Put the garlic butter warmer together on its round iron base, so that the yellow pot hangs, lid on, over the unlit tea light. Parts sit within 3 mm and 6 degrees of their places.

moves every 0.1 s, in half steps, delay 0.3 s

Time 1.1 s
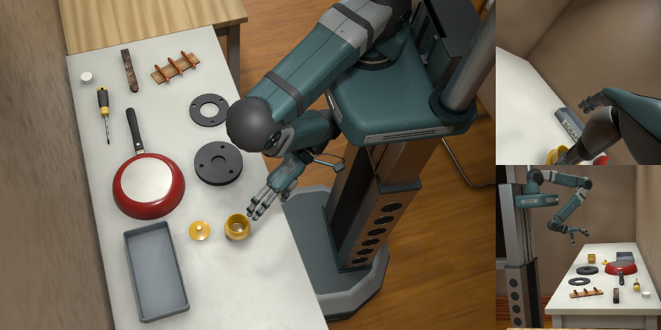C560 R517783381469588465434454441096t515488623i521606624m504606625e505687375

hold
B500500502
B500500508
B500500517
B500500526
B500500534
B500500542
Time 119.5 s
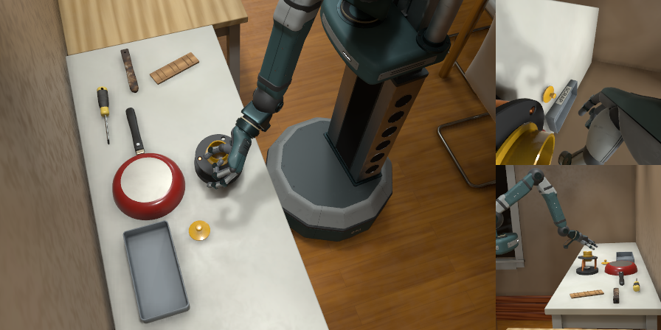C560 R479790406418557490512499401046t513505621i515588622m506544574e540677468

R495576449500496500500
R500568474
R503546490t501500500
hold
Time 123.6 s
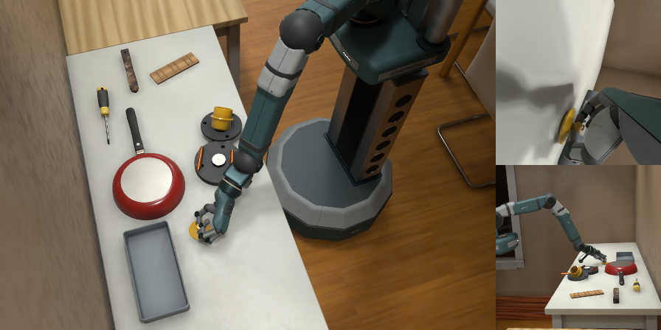C560 R470819381419557486518500402006t518529606i520556608m507544572e533711453

R515416574500506500500
R519422596500508500500i502489494m500500497
R522428609500510500500
R521428613500510500500
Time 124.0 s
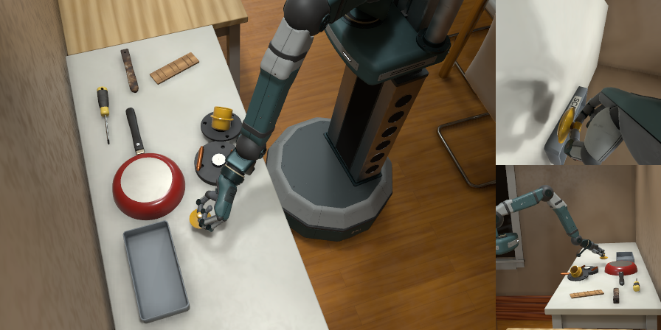C560 R472806387419557487516500401005t518531607i519557609m507544568e535699457

R521428615500512500500m500500497
R521430615500512498500
R520444610502512500500
R516468602502512500500m500501499
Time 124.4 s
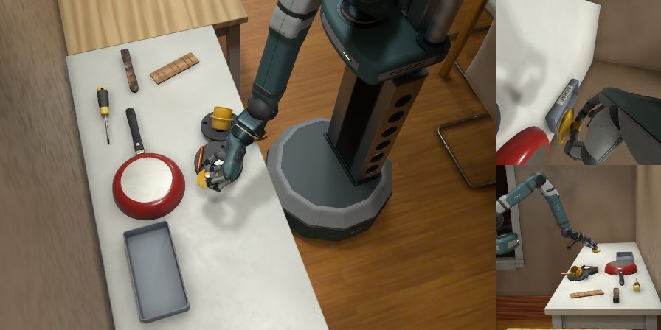C560 R477790409418557491510500401005t518531607i520557610m507544566e538679468

R511502575500510500500
R502532540
R499538514
R496522504
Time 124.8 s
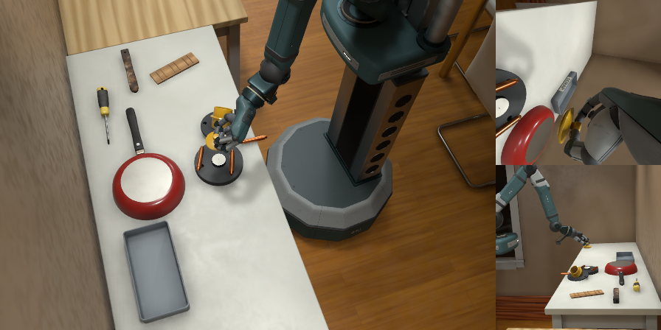C560 R482781430418557498502500400005t518531607i520557610m507544563e544665480

hold
hold
hold
R494510475500498500500
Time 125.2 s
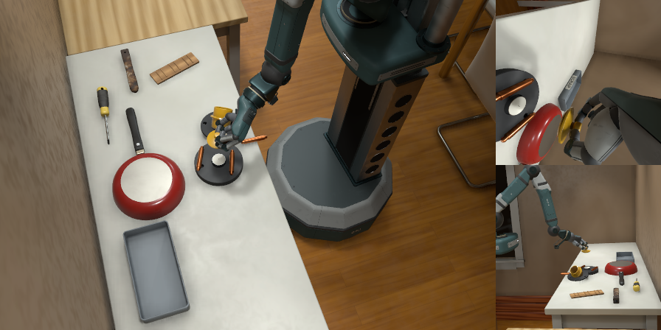C560 R482786433418557499501500400005t518531607i520557610m507545563e540668479

R489522449500494500500
R483536422500492500500
R479544402498490500500
R478548391498490500500
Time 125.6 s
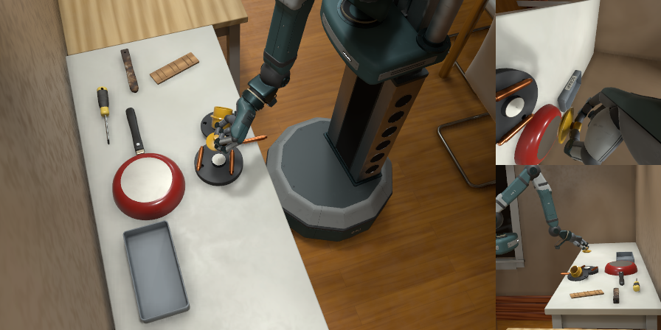C560 R481788430418557498502499400005t518531607i520557610m507545563e540669478

R479550385498490502500
R479554383496490502500
R479556383496490500500
R484560396498492500500
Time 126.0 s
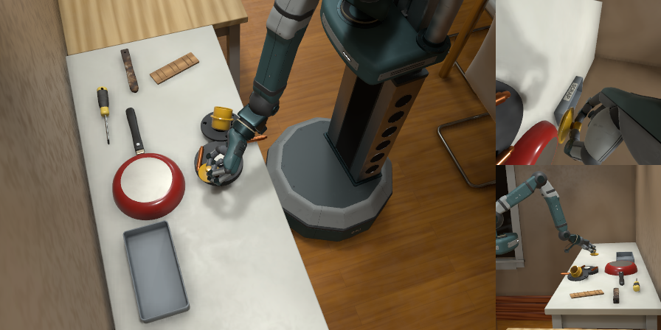C560 R476797410418557492509499400005t518531607i520557610m507545563e536680468

R488560414498494500500
R493552443498496502500
R497542466
R502530484500498500500
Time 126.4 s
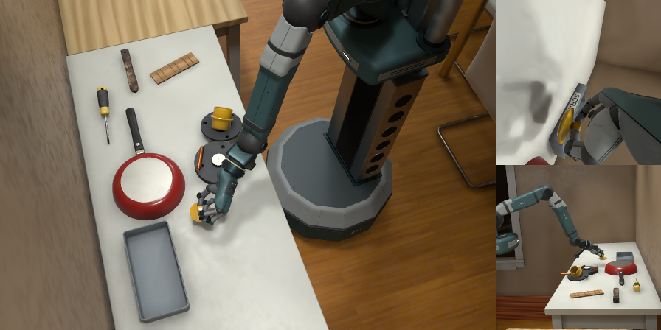C560 R471809388419557486515497401005t518531607i520557610m507545563e534698458

R503520492
R502510496
hold
R502500500
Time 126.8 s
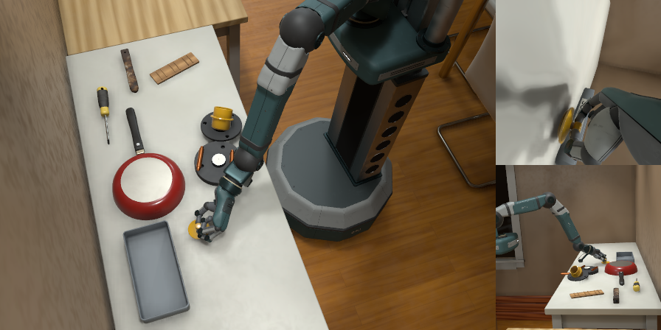C560 R470818381419557485516497401005t518531607i520557610m507545563e533709454

hold
Rt500502497i501491495
Rt500501499i500497498
Rt500499500i500501500
